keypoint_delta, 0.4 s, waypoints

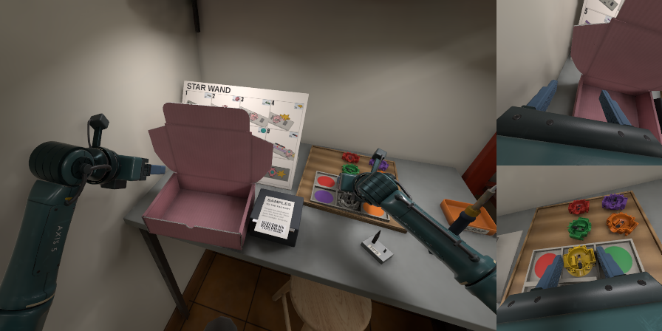R 323 468 516, 19 60 78, 97 0 -24, 63. L -257 343 431, 13 64 76, 98 0 -18, 80. Base. Head -6 38. Camera 1327, 0 62 79, 100 0 0

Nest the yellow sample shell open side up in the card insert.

R503478507495500502504500500 L500500500 B500500500
